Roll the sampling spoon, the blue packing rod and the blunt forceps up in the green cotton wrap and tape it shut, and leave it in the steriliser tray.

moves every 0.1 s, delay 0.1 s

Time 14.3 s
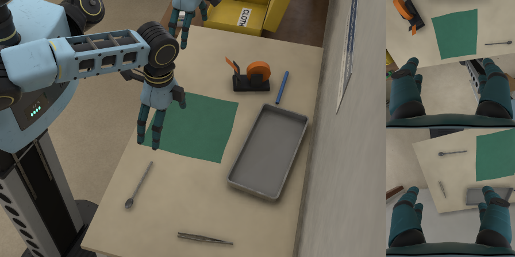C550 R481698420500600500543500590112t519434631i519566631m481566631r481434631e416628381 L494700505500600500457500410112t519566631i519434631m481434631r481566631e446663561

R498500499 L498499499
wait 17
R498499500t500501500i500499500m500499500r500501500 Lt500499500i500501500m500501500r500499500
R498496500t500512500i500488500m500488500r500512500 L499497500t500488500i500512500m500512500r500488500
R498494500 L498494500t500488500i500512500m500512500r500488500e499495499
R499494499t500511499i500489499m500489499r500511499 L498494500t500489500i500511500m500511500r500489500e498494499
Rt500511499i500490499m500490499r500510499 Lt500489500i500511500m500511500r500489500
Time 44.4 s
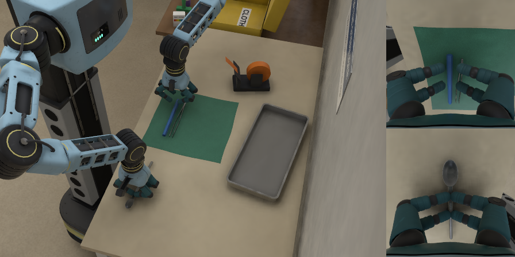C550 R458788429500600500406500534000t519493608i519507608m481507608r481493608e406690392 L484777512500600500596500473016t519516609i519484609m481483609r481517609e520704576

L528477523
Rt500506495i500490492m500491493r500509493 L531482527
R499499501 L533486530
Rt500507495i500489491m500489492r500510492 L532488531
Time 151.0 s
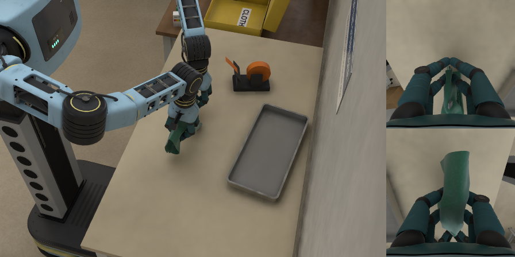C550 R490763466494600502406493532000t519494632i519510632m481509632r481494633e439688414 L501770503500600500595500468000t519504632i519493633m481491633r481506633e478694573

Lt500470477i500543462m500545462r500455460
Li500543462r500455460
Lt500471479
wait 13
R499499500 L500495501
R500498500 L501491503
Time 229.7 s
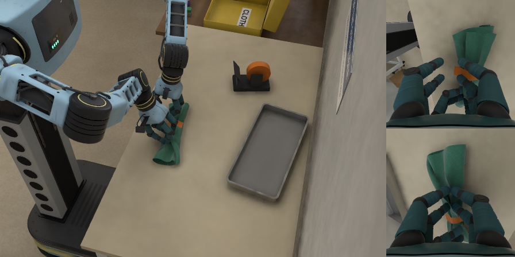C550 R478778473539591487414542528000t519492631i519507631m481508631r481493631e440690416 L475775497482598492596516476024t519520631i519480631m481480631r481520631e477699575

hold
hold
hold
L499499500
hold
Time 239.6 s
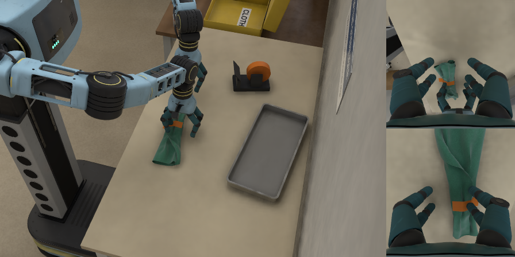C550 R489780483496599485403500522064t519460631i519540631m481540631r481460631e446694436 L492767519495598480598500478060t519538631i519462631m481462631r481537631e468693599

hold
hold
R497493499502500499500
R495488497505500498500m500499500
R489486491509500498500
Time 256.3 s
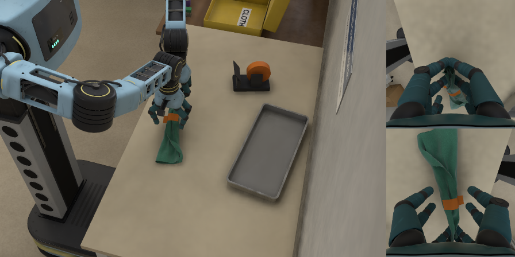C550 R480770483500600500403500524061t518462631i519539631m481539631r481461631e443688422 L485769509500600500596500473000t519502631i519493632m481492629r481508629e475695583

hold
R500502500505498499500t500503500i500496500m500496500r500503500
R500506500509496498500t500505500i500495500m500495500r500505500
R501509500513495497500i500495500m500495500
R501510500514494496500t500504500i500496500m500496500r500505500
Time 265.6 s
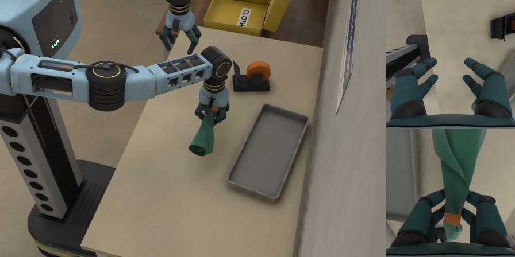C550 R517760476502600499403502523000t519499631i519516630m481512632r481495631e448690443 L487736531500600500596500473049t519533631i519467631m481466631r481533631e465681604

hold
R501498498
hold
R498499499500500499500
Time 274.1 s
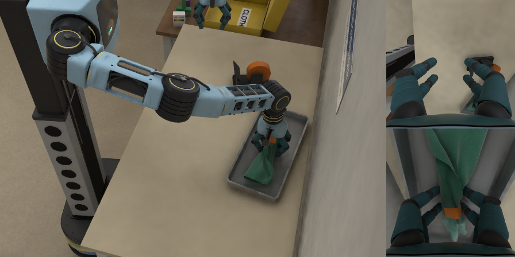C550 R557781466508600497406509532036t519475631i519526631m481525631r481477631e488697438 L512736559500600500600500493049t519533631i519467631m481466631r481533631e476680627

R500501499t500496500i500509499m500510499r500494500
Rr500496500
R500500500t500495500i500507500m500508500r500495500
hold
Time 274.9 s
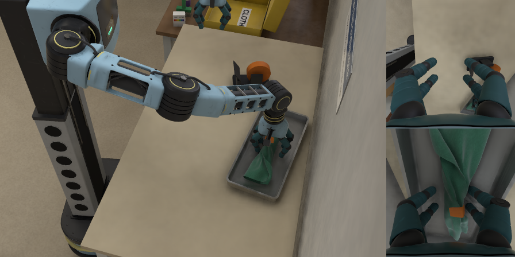C550 R558781466508600497406508532058t519466631i519539631m481539631r481466631e488698439 L512736559500600500600500493049t519533631i519467631m481466631r481533631e476680627

R499489499m500503500
R499484499i500499500m500499500
R498480499i500496501m500496501
R495479501i500495501m500495501
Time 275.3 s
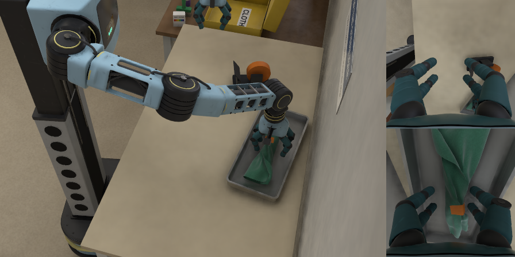C550 R558779466508600497406509532063t519464631i519542631m481542631r481463631e488696437 L512736559500600500600500493049t519533631i519467631m481466631r481533631e476680627

R492477501i500496500m500496500
R488474503
R485473504
R482471505e495480483
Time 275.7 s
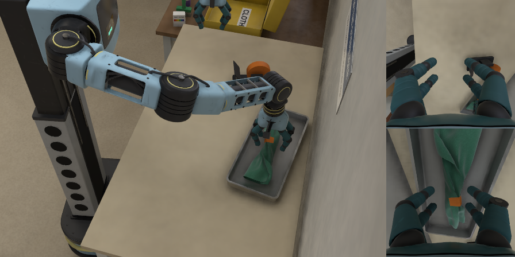C550 R556771466509600497406509532058t519463631i519537631m481537631r481463631e487691432 L512736559500600500600500493049t519533631i519467631m481466631r481533631e476680627

R482473504e495480485
R486480503
R491488501
hold
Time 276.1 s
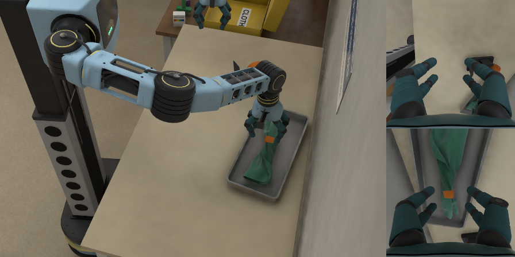C550 R552764467509600497406509532058t519463631i519537631m481537631r481463631e486686428 L512736559500600500600500493049t519533631i519467631m481466631r481533631e476680627

hold
hold
hold
R486499505498501494500t500494500i500506500m500506500r500494500
R472498510495502488500
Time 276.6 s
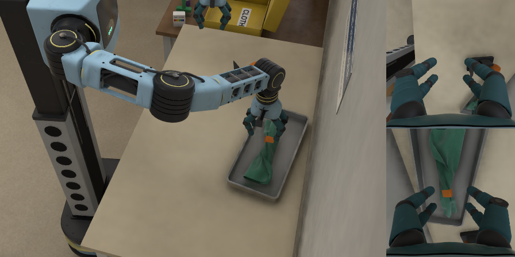C550 R551763468508600497406509532058t519463631i519537631m481537631r481463631e486685427 L512736559500600500600500493049t519533631i519467631m481466631r481533631e476680627

R460498514494502484500
R455497516494502482500
R455497517494501482500t500499500
R455498517493502482500r500499500
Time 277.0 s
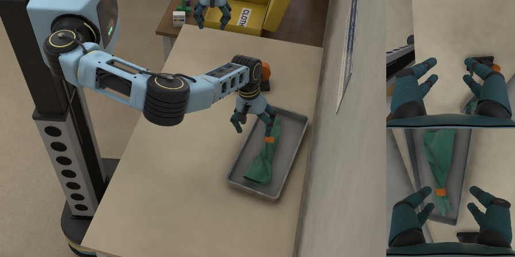C550 R542762471523597491409524533069t519458631i519542631m481542631r481458631e482681421 L512736559500600500600500493049t519533631i519467631m481466631r481533631e476680627

R455498517493502482500
R457498516494502483500
R469498512496501487500
R482499507
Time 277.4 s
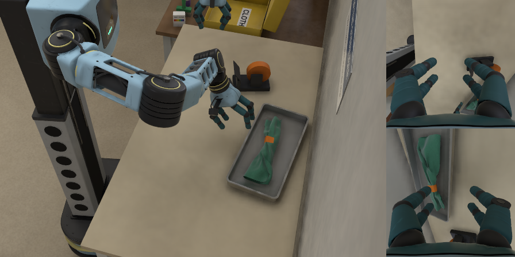C550 R528762476541590484416544532070t519457631i519543631m481543631r481457631e481680419 L512736559500600500600500493049t519533631i519467631m481466631r481533631e476680627

hold
R497500500
hold
hold
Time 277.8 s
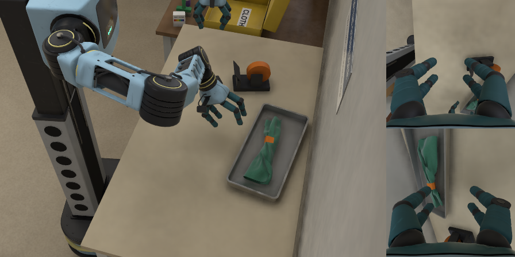C550 R524761477547586482420550531070t519457631i519543631m481543631r481457631e482681420 L512736559500600500600500493049t519533631i519467631m481466631r481533631e476680627

R506501497500501503500t500504500i500495500m500495500r500505500
R513502495501501505500
R519504493501501508500t500504500i500495500m500495500
R522504491501500508500t500504500i500495500m500495500r500505500
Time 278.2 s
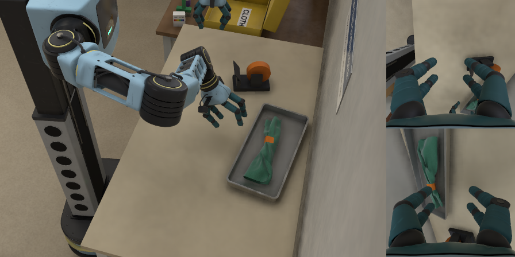C550 R526762477544588482418548532063t519461631i519539631m481539631r481461631e482681420 L512736559500600500600500493049t519533631i519467631m481466631r481533631e476680627

R522505491501500509500t500505500i500495500m500495500r500505500e502498504
R522504491502500508500t500505500i500495500m500495500r500505500
R522504491502501508500t500505500i500495500m500495500r500505500
R522504491502501508500t500505500i500495500m500495500r500505500
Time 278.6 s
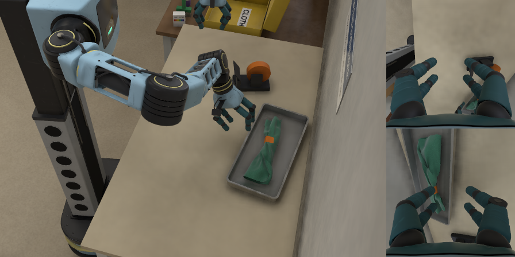C550 R533764474535592483414539533052t519466631i519534631m481534631r481466631e483681421 L512736559500600500600500493049t519533631i519467631m481466631r481533631e476680627

R522504491501500508500t500505500i500495500m500495500r500505500
R522504491501500508500t500506500i500495500m500495500r500505500
R522504491501500508500t500506500i500495500m500495500r500505500
R522504492502501508500t500506500i500495500m500495500r500506500
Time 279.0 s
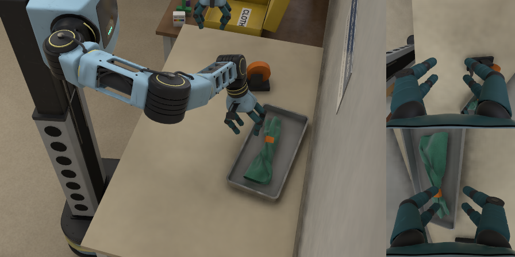C550 R540765472527595484411531534042t519471631i519529631m481529631r481471631e484682423 L512736559500600500600500493049t519533631i519467631m481466631r481533631e476680627

R522505491502501508500t500506500i500495500m500495500r500506500
R522505491502501508500t500506500i500495500m500495500r500506500
R522505491501500508500t500506500i500495500m500495500r500506500
R522505491501500508500t500506500i500495500m500495500r500506500
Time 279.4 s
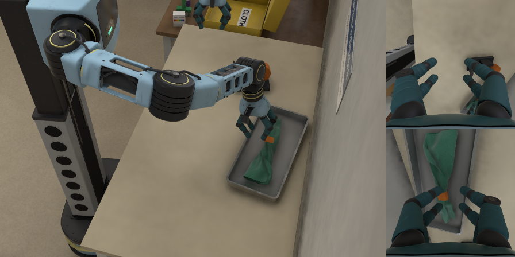C550 R547767469518597485409522535028t519479631i519524631m481524631r481477631e486685427 L512736559500600500600500493049t519533631i519467631m481466631r481533631e476680627

R520505492501500508500t500506500i500495500m500495500r500506500
R518506493501501508500t500506500i500495500m500495500r500506500
R513506494t500506500i500495500m500495500r500506500
R508506496t500506500i500495500m500495500r500506500
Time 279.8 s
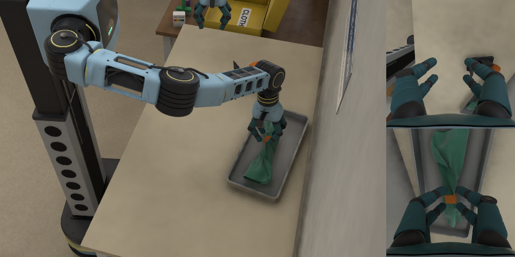C550 R554769467507599486407512536014t519488632i519517631m481517631r481485631e489689437 L512736559500600500600500493049t519533631i519467631m481466631r481533631e476680627

R504505497t500506500i500495500m500495500r500506500
R501506499t500506500i500495500m500495500r500506500
R500506499i500495500m500495500r500506500
R500506499i500495500m500495500r500505500
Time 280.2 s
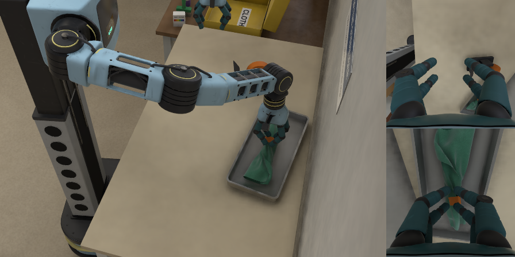C550 R556771466506599486407510536002t519494632i519512631m481512631r481491631e489691438 L512736559500600500600500493049t519533631i519467631m481466631r481533631e476680627

R499506499i500495500m500495500
R499507499i500494500m500495500
R499507500t500504498i500494498m500495498r500506497
R499507500t500503498i500497498m500497498r500505498
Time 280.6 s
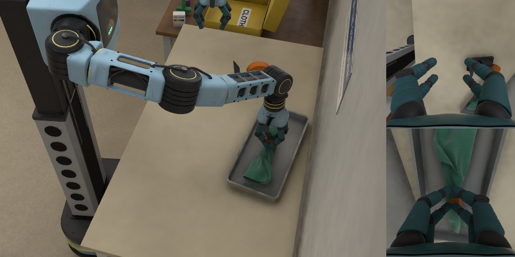C550 R556773466506599486407511536000t519495632i519509632m481508632r481494632e489692439 L512736559500600500600500493049t519533631i519467631m481466631r481533631e476680627

R499506500t500502498r500504498
R499506499t500511495i500487493m500488494r500514493
R499505499t500521488i500471482m500472482r500529481
R499505499t500530480i500460468m500460468r500540466
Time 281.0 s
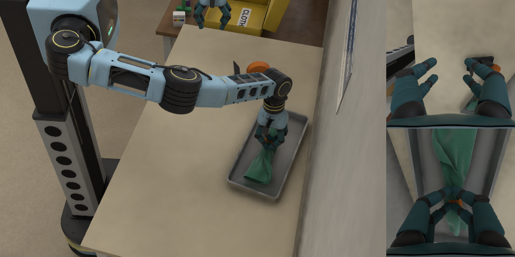C550 R557776466506599486407511536000t519497631i519508631m481507631r481496631e489694441 L512736559500600500600500493049t519533631i519467631m481466631r481533631e476680627

R499504499t500529479i500459466m500460466r500540464
Rm500461467
Rm500461467r500539465
hold
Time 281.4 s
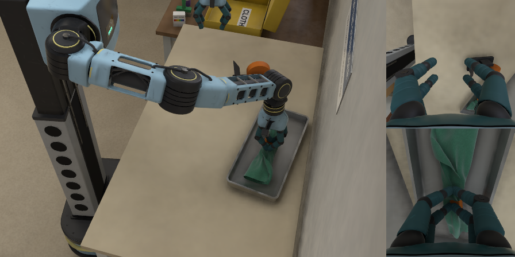C550 R557777466506599486407511536000t519499630i519508631m481506630r481497631e489694441 L512736559500600500600500493049t519533631i519467631m481466631r481533631e476680627

hold
R498492499
R498484499
R497478500
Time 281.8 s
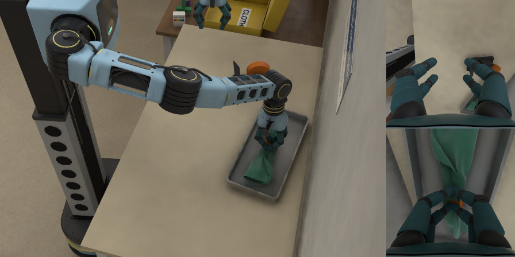C550 R557777466506599486407511536000t519499630i519508631m481506630r481497631e489694441 L512736559500600500600500493049t519533631i519467631m481466631r481533631e476680627

R494476501t500527480i500460467m500461468r500539466
R484475505500500497500t500515489i500472480m500473481r500526480
R471475508500499494500t500489499i500500496m500502497r500496497
R457475512501499491500t500474501i500522500m500524500r500473500
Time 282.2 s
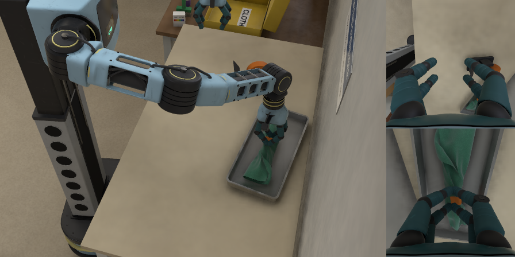C550 R555770466507599486407512536000t519499630i519508631m481506630r481497631e489690437 L512736559500600500600500493049t519533631i519467631m481466631r481533631e476680627

R448476515501499489500t500471502i500526502m500526502r500471501e483473459
R442477517501499488500m500522502e482475465 Le501499500
R440478519501499488500
R440479519501499489500i500505500
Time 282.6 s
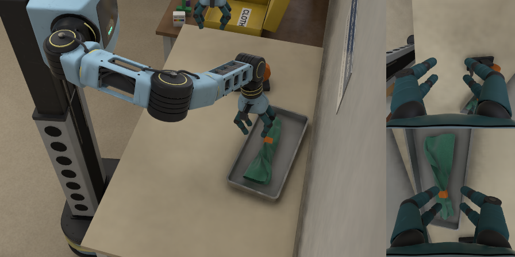C550 R540761471521597487409524535046t519468631i519530631m481530631r481470631e483679421 L512736559500600500600500493049t519533631i519467631m481466631r481533631e475680627

R443479518501499489500
R458485513
R475491507500500496500
hold
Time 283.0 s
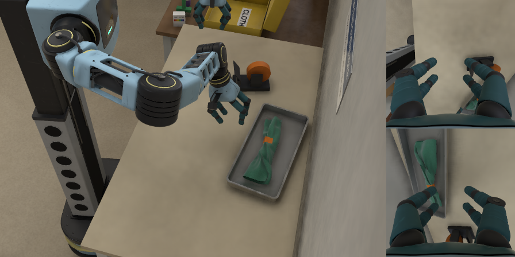C550 R525756476531594488412534534050t519467631i519533631m481533631r481467631e479677417 L512736559500600500600500493049t519533631i519467631m481466631r481533631e476680627

hold
hold
hold
hold
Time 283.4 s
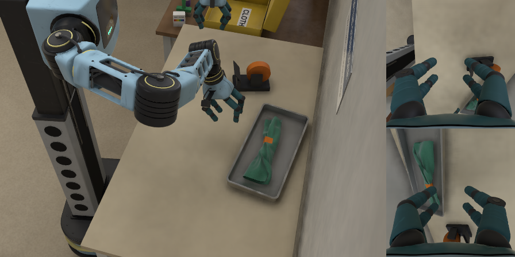C550 R523755476532594487412534534050t519467631i519533631m481533631r481467631e479676416 L512736559500600500600500493049t519533631i519467631m481466631r481533631e476680627

hold
hold
hold
R499500500
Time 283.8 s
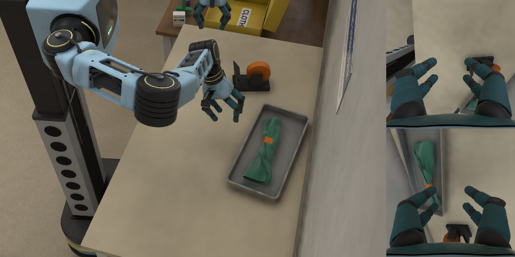C550 R523755476532594487412534534050t519467631i519533631m481533631r481467631e479676416 L512736559500600500600500493049t519533631i519467631m481466631r481533631e476680627

hold
hold
hold
hold
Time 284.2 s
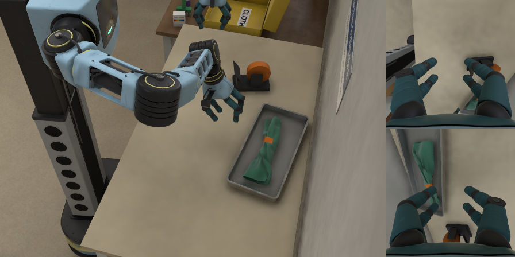C550 R523755476532594487412534534050t519467631i519533631m481533631r481467631e479676416 L512736559500600500600500493049t519533631i519467631m481466631r481533631e476680627

done
